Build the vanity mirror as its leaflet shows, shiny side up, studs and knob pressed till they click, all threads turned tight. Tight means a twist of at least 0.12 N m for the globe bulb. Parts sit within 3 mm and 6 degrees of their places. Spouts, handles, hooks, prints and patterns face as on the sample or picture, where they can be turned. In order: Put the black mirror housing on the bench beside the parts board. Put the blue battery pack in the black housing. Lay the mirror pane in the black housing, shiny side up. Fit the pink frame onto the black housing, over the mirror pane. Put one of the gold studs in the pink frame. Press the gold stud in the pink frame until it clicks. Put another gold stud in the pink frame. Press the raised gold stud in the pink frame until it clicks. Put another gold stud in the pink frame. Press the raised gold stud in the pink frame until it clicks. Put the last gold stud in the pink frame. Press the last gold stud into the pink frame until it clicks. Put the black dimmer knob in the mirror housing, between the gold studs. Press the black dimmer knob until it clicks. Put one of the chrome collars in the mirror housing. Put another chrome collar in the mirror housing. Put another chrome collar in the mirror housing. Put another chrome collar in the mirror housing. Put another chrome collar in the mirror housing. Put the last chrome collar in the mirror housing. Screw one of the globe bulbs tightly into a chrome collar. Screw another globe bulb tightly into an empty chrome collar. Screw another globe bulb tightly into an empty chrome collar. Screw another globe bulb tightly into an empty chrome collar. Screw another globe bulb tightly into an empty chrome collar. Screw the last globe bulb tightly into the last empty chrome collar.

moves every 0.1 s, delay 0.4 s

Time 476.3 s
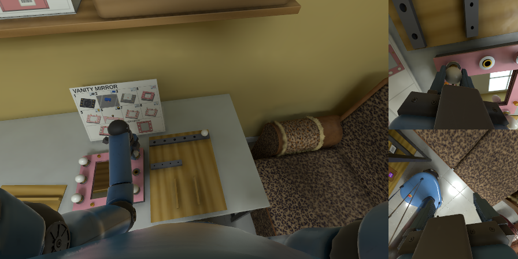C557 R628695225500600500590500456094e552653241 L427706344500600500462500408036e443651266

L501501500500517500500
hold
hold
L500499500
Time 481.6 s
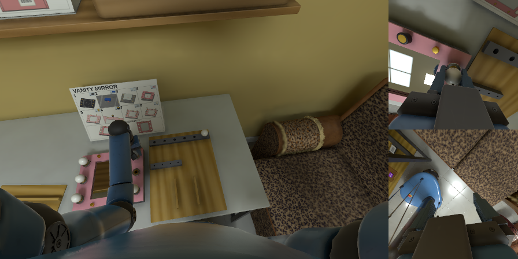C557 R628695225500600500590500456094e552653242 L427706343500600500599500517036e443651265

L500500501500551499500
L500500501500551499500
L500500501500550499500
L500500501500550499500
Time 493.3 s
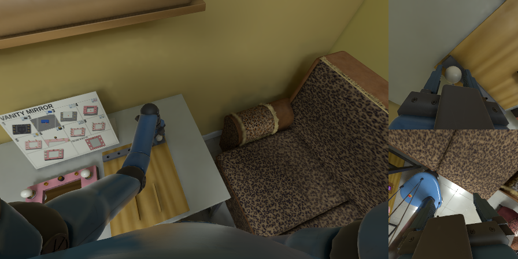C557 R628695225500600500590500456094e552653241 L453712370500600500446500416053e449642290

L500500500500500500462
L500499500
L500493500
L500486500
L499475499
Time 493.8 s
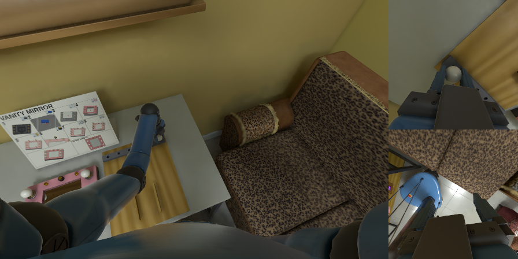C557 R628695225500600500590500456094e552653241 L453712370500600500446500416036e449642290

L497467496500498500500
L487473486500492500500
L477485477499486500500
L472494471499483500500
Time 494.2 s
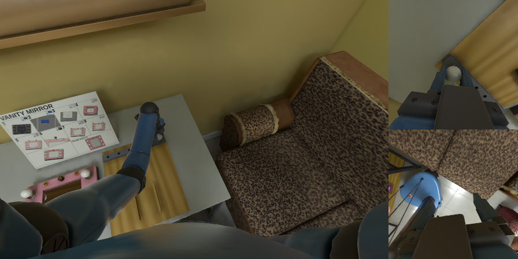C557 R628695225500600500590500456094e552653241 L453707370500600501446500416036e449642289

L471497470500482500500
L470499470500482500500
L471499470499483500500
L471499470499483500500
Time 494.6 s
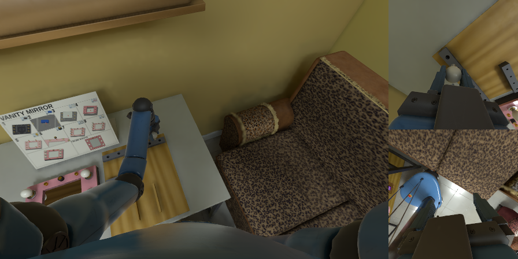C557 R628695225500600500590500456094e552653241 L445697363500600501459501409036e446646281

L471498471500482500500
L471498471500482500500
L471499471500483501500
L471499470499483501500
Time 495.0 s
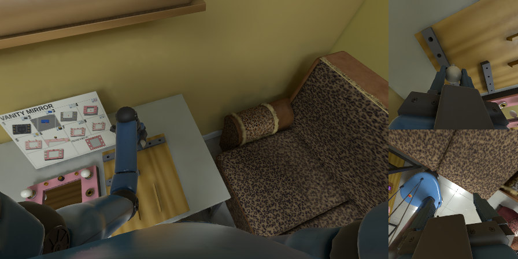C557 R628695225500600500590500456094e552653241 L433697349500600501485501401036e443650269

L471498470499482500500
L472498471500482500500
L471499471500483501500
L471499471499483501500
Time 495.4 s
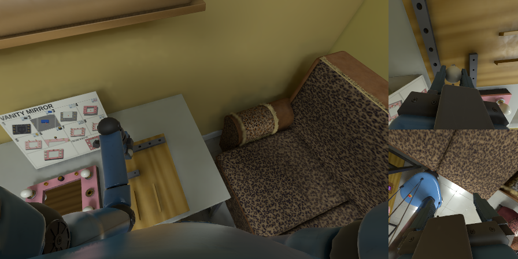C557 R628695225500600500590500456094e552653241 L420696336500600501513501401036e443652260

L471498471499482500500
L471498471500482500500
L471499470500483500500
L472499470499483501500
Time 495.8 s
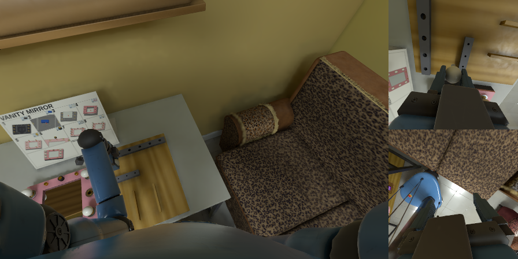C557 R628695225500600500590500456094e552653241 L408695325500600501536501407036e443653254

L472498471499483501500
L473499474500484500500
L477502477500486500500
L485508485499491501500
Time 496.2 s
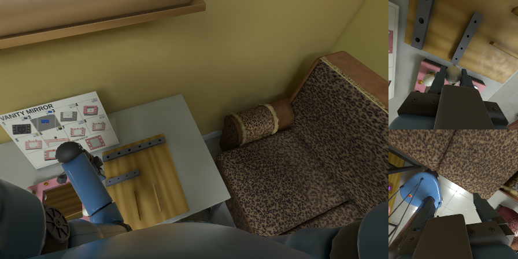C557 R628695225500600500590500456094e552653241 L394695310500600501563500422036e444653249

L494511494499496501500
L498508499500499500500
hold
hold
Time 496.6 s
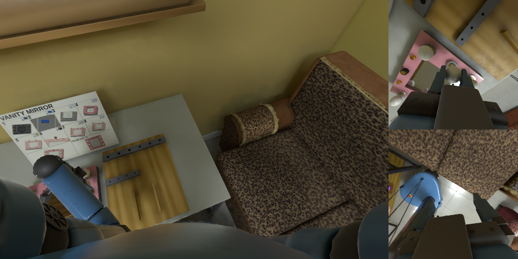C557 R628695225500600500590500456094e552653241 L383695299500600501579500438036e444653249

hold
L500503499
L499506499
L499507499
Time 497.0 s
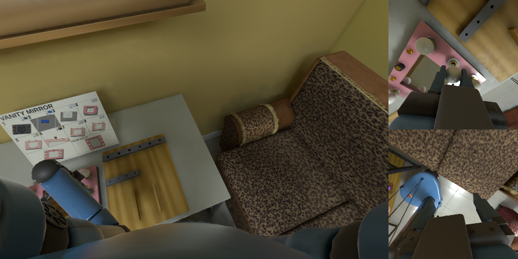C557 R628695225500600500590500456094e552653241 L382698298500600500580500440036e443653248

L500507500
L501506500
L500505500
L500503500
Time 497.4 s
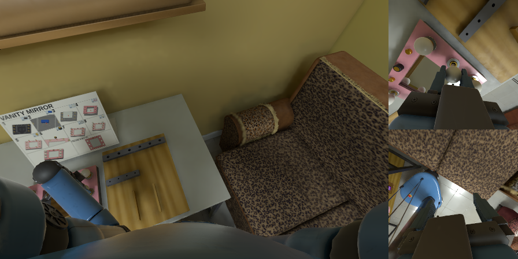C557 R628695225500600500590500456094e552653241 L382700298500600500580500440036e444653248

hold
hold
L500503500500500500504
L500505500500501500500
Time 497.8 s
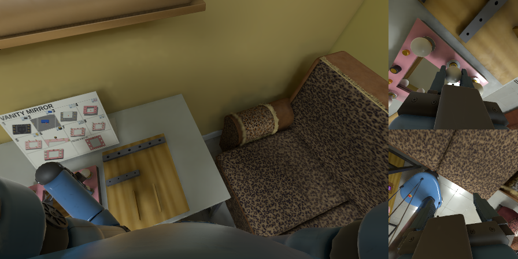C557 R628695225500600500590500456094e552653241 L382703298500600500580500440036e444653248

L500504501500510500500
L500503501500521500500
L500503501500532500500
L500503501500541500500
L500503501500544500500
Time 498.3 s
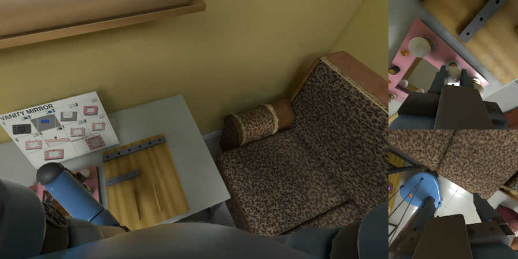C557 R628695225500600500590500456094e552653241 L382704298500600500579500439036e444653248

L500503500500545500500
L500503500501545500500
L500503500500543500511
L501503500500537500500
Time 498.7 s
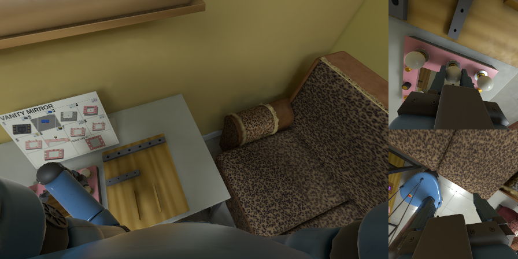C557 R628695225500600500590500456094e552653241 L382704298500600500537500407036e444653248

L501503500501527500500
L501503500500515500500
L500501500
L500499500500501500500
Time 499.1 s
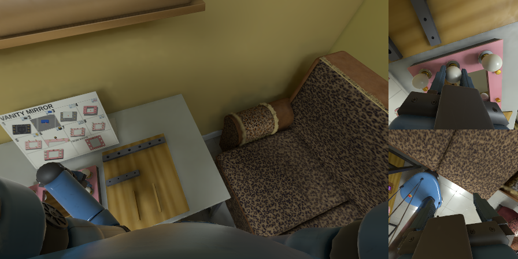C557 R628695225500600500590500456094e552653241 L381704298500600500480500402036e444653248

hold
hold
hold
L499500500500488500500
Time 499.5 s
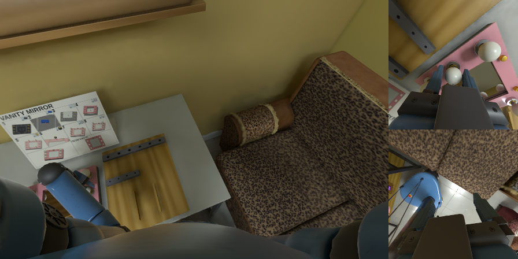C557 R628695225500600500590500456094e552653241 L382705298500600500456500410047e444653248

L500500500500475500500
L500500500500463500500
L500500500500454500500
L500500500500450500500
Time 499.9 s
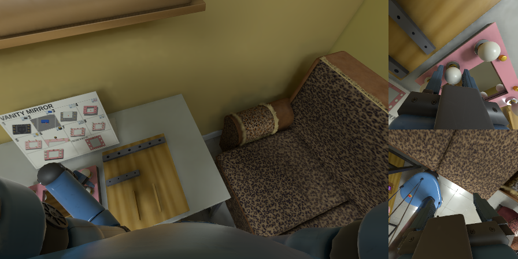C557 R628695225500600500590500456094e552653241 L382704298500600500462500407047e444653248

L500500500500449500500
L500500500500449500500
L500500500500449500500
L500500500500449500500
